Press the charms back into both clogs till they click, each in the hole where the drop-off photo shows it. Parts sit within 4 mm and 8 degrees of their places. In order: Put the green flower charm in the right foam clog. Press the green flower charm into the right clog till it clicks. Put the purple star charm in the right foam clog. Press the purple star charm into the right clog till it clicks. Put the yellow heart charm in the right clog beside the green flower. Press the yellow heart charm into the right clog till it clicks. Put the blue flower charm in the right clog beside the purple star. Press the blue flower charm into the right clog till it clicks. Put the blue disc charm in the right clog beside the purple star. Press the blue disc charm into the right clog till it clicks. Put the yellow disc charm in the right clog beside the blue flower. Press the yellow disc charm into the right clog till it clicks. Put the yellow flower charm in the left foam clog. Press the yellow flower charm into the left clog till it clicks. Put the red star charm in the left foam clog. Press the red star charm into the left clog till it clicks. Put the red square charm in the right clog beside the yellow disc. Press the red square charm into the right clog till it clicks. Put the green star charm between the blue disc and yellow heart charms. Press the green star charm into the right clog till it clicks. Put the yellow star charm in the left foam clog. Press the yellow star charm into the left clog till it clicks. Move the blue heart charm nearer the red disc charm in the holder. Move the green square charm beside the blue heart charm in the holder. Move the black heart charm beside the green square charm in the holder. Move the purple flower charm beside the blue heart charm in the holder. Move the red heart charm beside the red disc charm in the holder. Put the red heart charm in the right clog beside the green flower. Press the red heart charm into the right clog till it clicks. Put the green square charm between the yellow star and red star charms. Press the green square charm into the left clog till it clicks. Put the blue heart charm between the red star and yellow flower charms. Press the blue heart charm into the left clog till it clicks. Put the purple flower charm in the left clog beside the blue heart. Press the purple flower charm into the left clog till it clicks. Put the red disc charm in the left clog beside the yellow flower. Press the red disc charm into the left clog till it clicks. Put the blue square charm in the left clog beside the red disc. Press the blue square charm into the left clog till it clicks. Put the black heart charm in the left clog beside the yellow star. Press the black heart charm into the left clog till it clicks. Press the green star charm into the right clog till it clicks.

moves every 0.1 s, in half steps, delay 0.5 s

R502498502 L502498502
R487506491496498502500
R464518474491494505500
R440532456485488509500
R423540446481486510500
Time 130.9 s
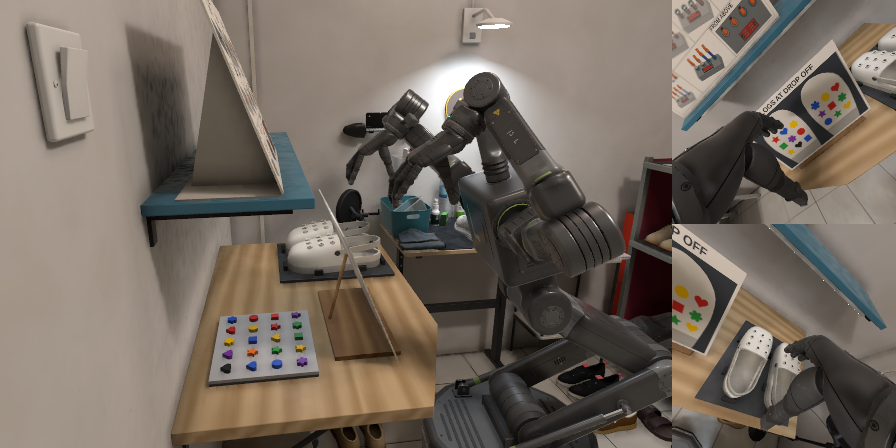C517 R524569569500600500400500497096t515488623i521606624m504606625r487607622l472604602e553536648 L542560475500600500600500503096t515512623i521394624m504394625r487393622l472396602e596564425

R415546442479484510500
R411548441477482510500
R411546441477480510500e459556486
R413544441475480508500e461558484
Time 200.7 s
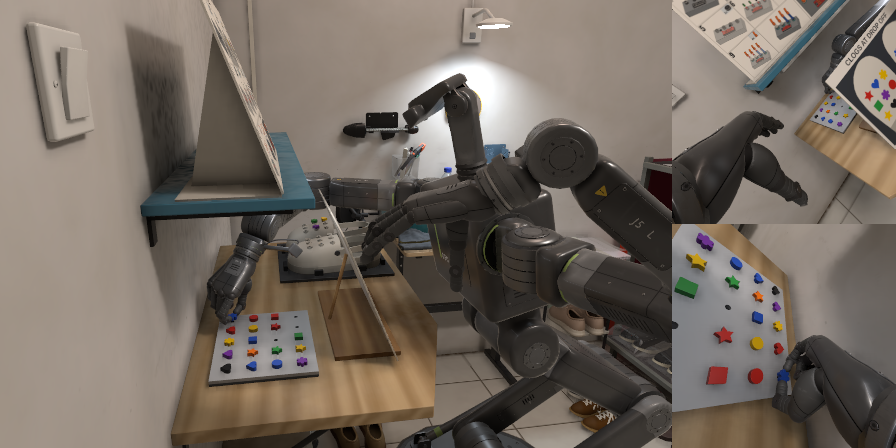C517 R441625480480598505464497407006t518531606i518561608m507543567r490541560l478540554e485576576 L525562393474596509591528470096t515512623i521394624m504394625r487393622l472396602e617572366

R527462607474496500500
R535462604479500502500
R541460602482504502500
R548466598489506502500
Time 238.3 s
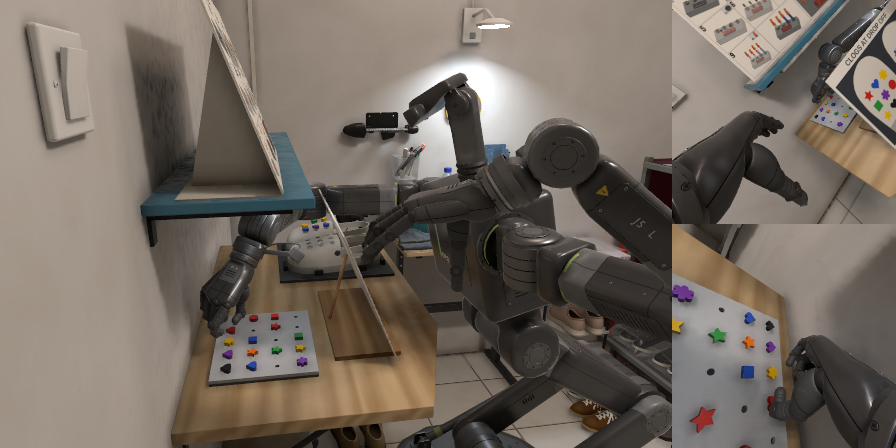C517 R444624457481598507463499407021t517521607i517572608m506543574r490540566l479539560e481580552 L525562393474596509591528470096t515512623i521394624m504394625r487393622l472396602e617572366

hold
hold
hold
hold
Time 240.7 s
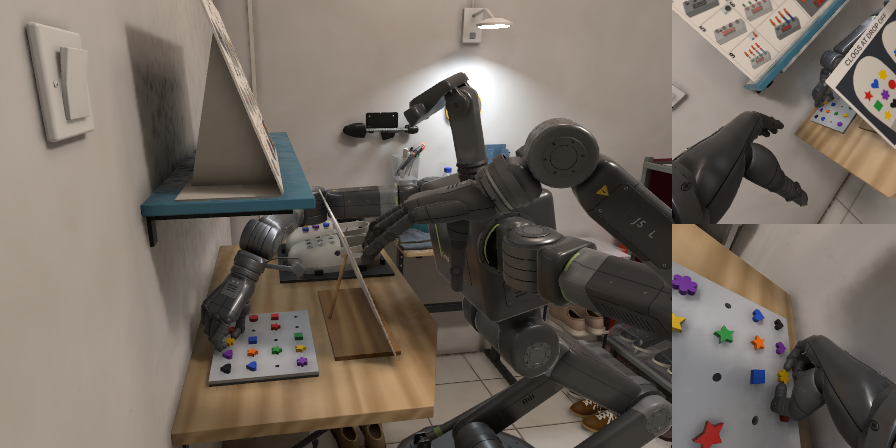C517 R444629456480598505463498407010t517528607i518562608m506543574r490540566l479539560e481582553 L525562393474596509591528470096t515512623i521394624m504394625r487393622l472396602e617571366

Rt501503498i501496498l501500497
Rm500500497r500500497
Rm500500497r500500497l501501497
hold
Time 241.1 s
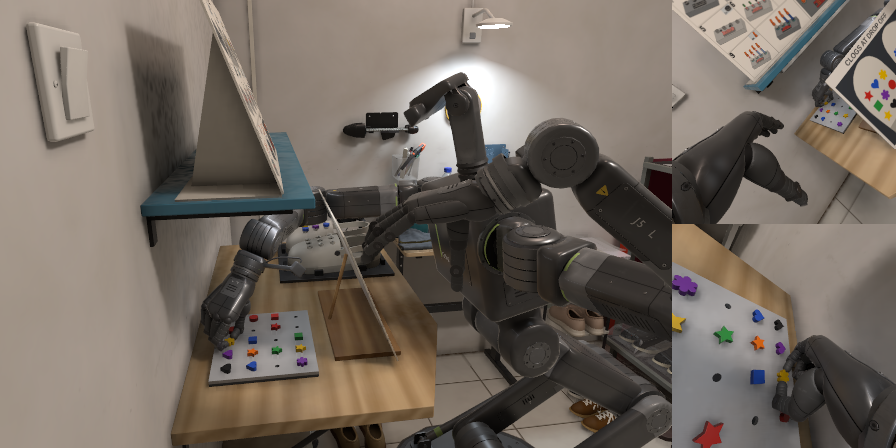C517 R444629456480598505463497407007t517530607i518561608m507543574r490540566l479539560e481582553 L525562393474596509591528470096t515512623i521394624m504394625r487393622l472396602e617571366

R502494503m500500497r500501498
R502484506
R500468514498498501500t499502499m500501498r500501499l500501499
R500456529496496501500
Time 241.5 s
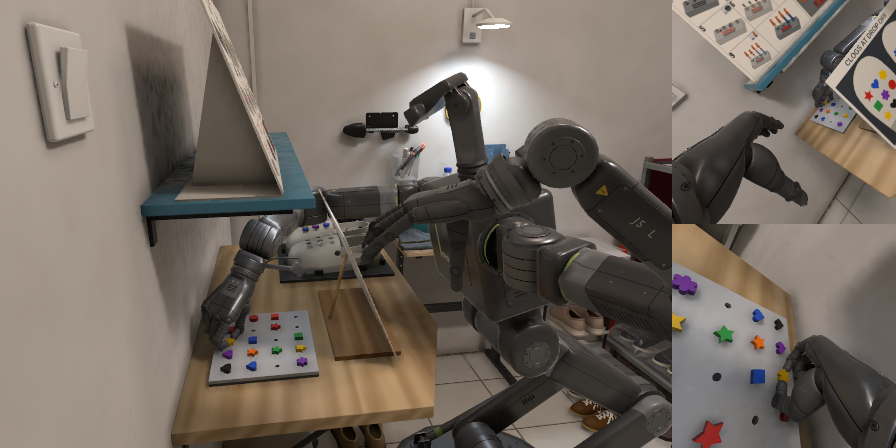C517 R444629456480598505463498407006t518531606i518561608m507543570r490540562l479539556e481583553 L525562393474596509591528470096t515512623i521394624m504394625r487393622l472396602e617571366

R497460554491494501500
R494468578487492499500
R493478598484490498500
R494482607483488499500e530512612
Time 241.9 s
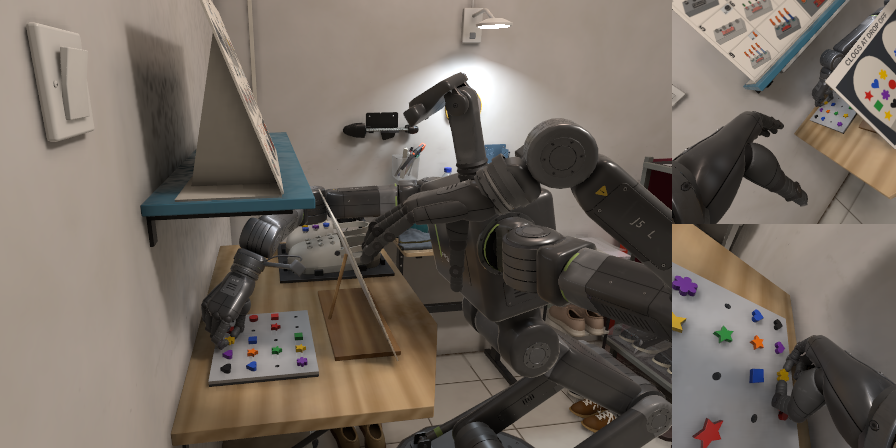C517 R444628457480598506463498407006t518531607i518561608m507544567r490541560l479540554e481582553 L525562393474596509591528470096t515512623i521394624m504394625r487393622l472396602e617571366

R498484614484490501500e540512615
R503480618482492502500e551512617
R510478620483494504500e560512614
R515472622484496505500e570506607
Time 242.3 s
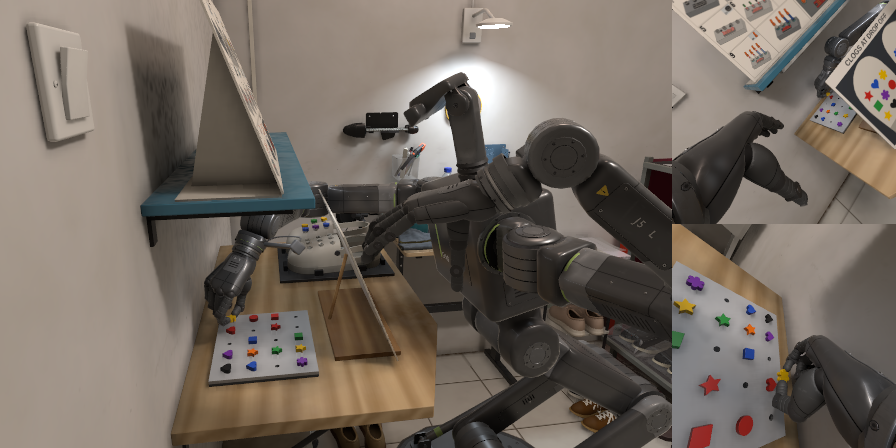C517 R443621468480598498467491406007t517531607i518561608m507544566r490541560l479541554e482581564 L525562393474596509591528470096t515512623i521394624m504394625r487393622l472396602e617571366

R525468618488500508500e577500600
R533468612491502508500e583494594
R540468608492506510500e591490588
R546466606494510509500e600484583
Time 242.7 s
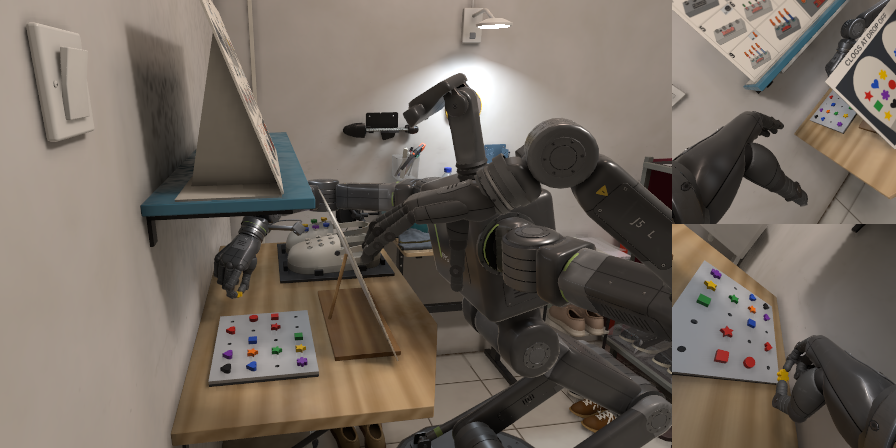C517 R443617493479596484474478406007t517531607i518561608m507544566r490541560l479541554e493584593 L525562393474596509591528470096t515512623i521394624m504394625r487393622l472396602e617572366

R553464602500512507500e602478572
R559468600505512504500
R564468597510510501500
R565474596517510496500
